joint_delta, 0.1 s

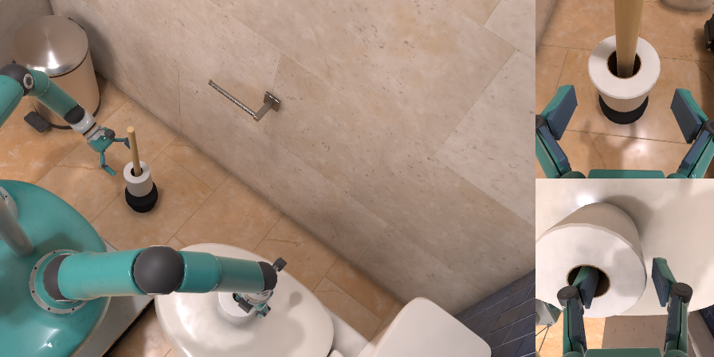R joints 49 18 106 -19 42 -37, 314 -537 543, 0 0 -100, 0 -100 0, 58. L joints 26 88 73 51 44 -157, 496 101 246, 7 -81 -58, -100 -8 -1, 96. Torso joints 192. Camera -72 -659 2061, 41 18 -89, 60 -79 12

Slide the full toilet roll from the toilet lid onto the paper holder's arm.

R502504503498492502500
